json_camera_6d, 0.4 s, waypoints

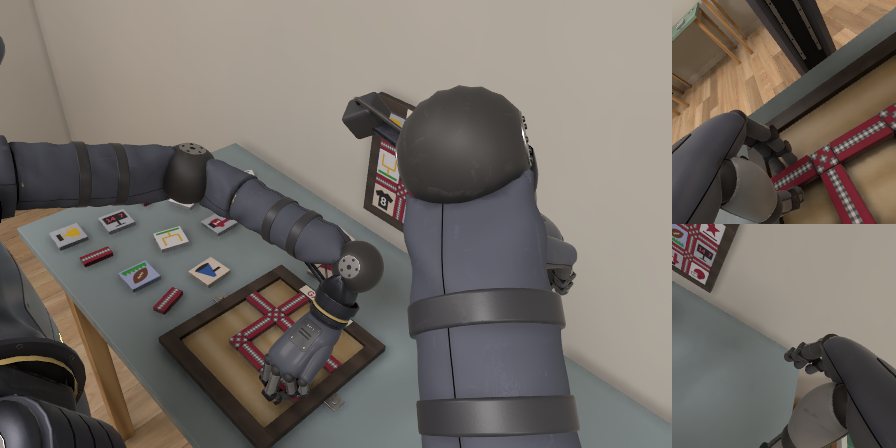R 130 68 481, -7 78 62, 78 -35 52, 96, tips 15 -12 123, 21 106 124, 4 106 125, -13 107 122, -28 104 102. L -74 242 807, -10 76 64, 70 -40 59, 20, tips 15 -28 125, 24 -64 125, 6 -64 125, -10 -42 59, -21 -40 54. Camera 721, 7 -78 -62
{"right": {"position": [0.130, 0.068, 0.481], "rotation": [-0.621, -0.521, 0.586, 0.781, -0.346, 0.520], "gripper": 0.096, "thumb": [0.015, -0.012, 0.123], "index": [0.021, 0.106, 0.124], "middle": [0.004, 0.106, 0.125], "ring": [-0.013, 0.107, 0.122], "little": [-0.028, 0.104, 0.102]}, "left": {"position": [-0.074, 0.242, 0.807], "rotation": [-0.708, -0.507, 0.492, 0.699, -0.399, 0.594], "gripper": 0.020, "thumb": [0.015, -0.028, 0.125], "index": [0.024, -0.064, 0.125], "middle": [0.006, -0.064, 0.125], "ring": [-0.010, -0.042, 0.059], "little": [-0.021, -0.040, 0.054]}}

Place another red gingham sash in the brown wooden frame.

{"right": {"position": [0.130, 0.068, 0.482], "rotation": [-0.621, -0.520, 0.586, 0.781, -0.346, 0.520], "gripper": 0.096, "thumb": [0.015, -0.012, 0.123], "index": [0.021, 0.106, 0.124], "middle": [0.004, 0.106, 0.125], "ring": [-0.013, 0.107, 0.122], "little": [-0.028, 0.104, 0.102]}, "left": {"position": [-0.075, 0.244, 0.809], "rotation": [-0.712, -0.465, 0.526, 0.699, -0.399, 0.594], "gripper": 0.006, "thumb": [0.016, -0.036, 0.123], "index": [0.023, -0.061, 0.125], "middle": [0.006, -0.060, 0.124], "ring": [-0.010, -0.042, 0.059], "little": [-0.021, -0.040, 0.054]}}
